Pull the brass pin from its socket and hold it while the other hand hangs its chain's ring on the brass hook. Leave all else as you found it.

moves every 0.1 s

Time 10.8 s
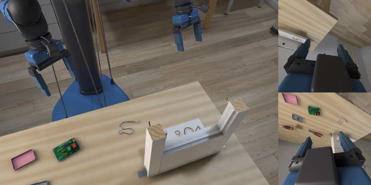C552 R444636365521594473560509579094e389611440 L556651431527589463579502562094e470617485

hold
B501500504
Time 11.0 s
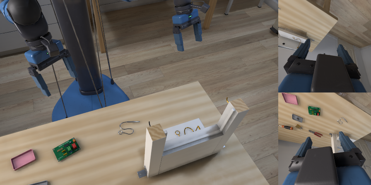C552 R444636365521594473560509579094e389611440 L556651431527589463579502562094e470617485

B503500513
L500500500 B506501526
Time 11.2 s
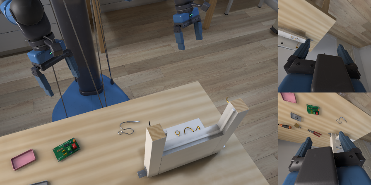C552 R448636365521594474558509581094e390611439 L558651434528589463577502564094e470617485

B509502539
B511502551
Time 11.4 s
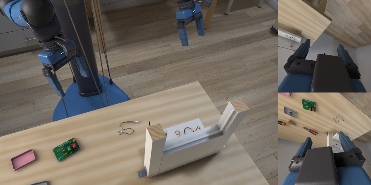C552 R457636365523594475553509584094e393611435 L562651441530589465572502569094e471617486

B513502560
B515503567
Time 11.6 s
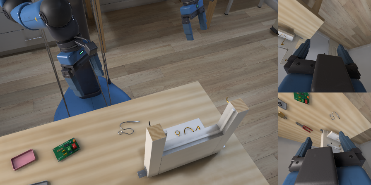C552 R467636365525594477547509588094e400611430 L567651449532589468567502574094e472617488

B516503572
B516503574
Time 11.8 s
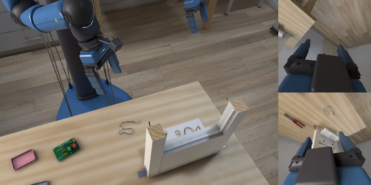C552 R486636369528594481534509594094e408611425 L573651465537589472557502582094e474617490

B516503574
B515503572
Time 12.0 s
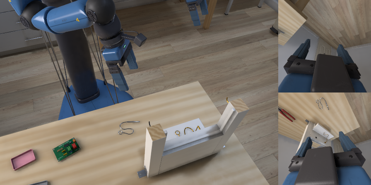C552 R501636374530594484523509597094e417611421 L576651479539589477547502588094e475617493

B514503566
B513503558
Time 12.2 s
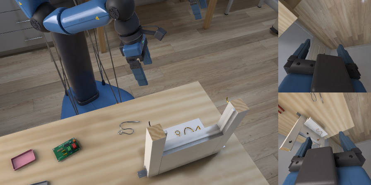C552 R510636378531594486516509598094e425611418 L578651489541589480540502592094e476617496

B511502549
B508501537
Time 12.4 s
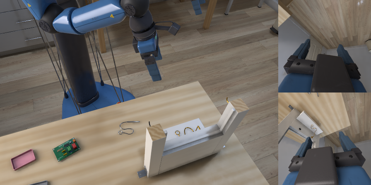C552 R520636383531594489508509599094e432611416 L579651499542589483533503594094e476617498

B505500525
B502500512
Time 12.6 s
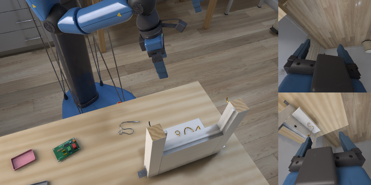C552 R525636386532594490504509600094e436611415 L578651505543589485529502596094e476617499

hold
hold
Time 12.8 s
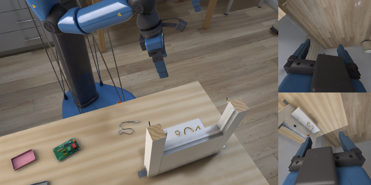C552 R525636386532594490504509600094e436611415 L578651505543589485528502596094e476617499

hold
hold
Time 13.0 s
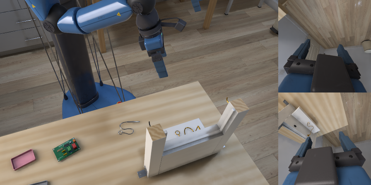C552 R525636386532594490504509600094e436611415 L578651505543589485528502596094e476617499

R501499498498495501460 L499498490503507499460
R500498495496490501460 L497496480506514499460
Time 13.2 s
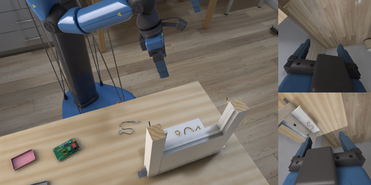C552 R525636386532594490500510599094e436611415 L578651503543589485532501595094e476617499

R499497493495488501460 L495495472508519498460
R499496493495486502500 L495493468509522498460
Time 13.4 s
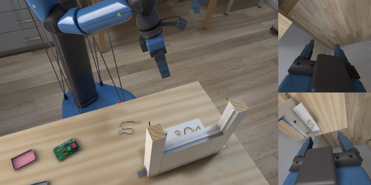C552 R525636384532594490491514599087e436611415 L577650497542589484545494589070e475617500

R500496493495484502460 L495493467509523498460
R500497493494484502460 L495494468509523497473
